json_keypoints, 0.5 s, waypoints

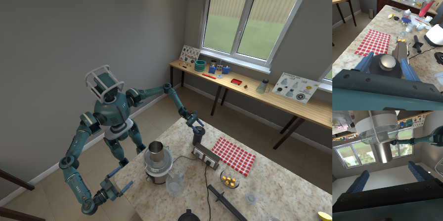R 567 -260 342, 0 100 0, -100 0 -1, 110. L 660 409 231, 89 6 -46, 7 -100 0, 76. Base. Camera 973 -314 1161, -51 51 -69, 73 68 -3
{"right": {"points": [567.5, -379.9, 342.1, 631.9, -259.5, 342.2, 501.9, -260.2, 341.5]}, "left": {"points": [553.6, 401.6, 285.3, 663.3, 361.0, 230.3, 656.9, 456.8, 230.7]}, "base": [0.0, 0.0, 0.000]}

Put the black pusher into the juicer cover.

{"right": {"points": [567.4, -379.9, 342.1, 631.8, -259.6, 342.3, 501.8, -260.2, 341.6]}, "left": {"points": [563.1, 402.5, 280.2, 672.8, 361.9, 225.3, 666.4, 457.7, 225.7]}, "base": [-0.1, 0.1, 0.000]}
